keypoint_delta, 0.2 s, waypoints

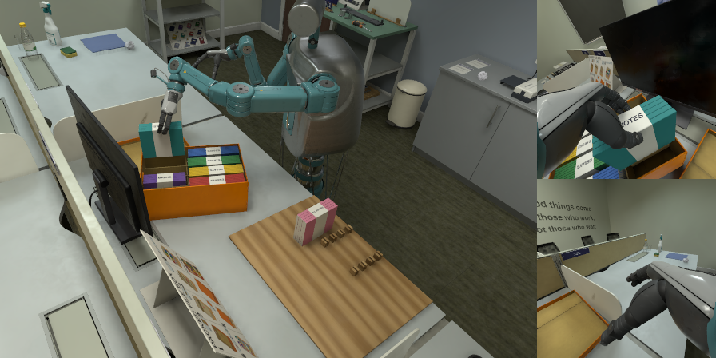R -235 800 1654, -50 70 -52, -79 -12 59, 96, tips 15 -12 123, 21 106 124, 4 106 125. L -340 819 1223, -36 93 -9, -20 2 98, 44, tips 16 -17 124, 21 -76 125, 4 -76 125. Base. Camera 1862, 4 65 76, 100 -7 0

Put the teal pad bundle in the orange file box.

R501500500500499500499499500t500500500i500500500m500500500 L493498518502500486495500515t501476495i499514497m500508497 B500500500
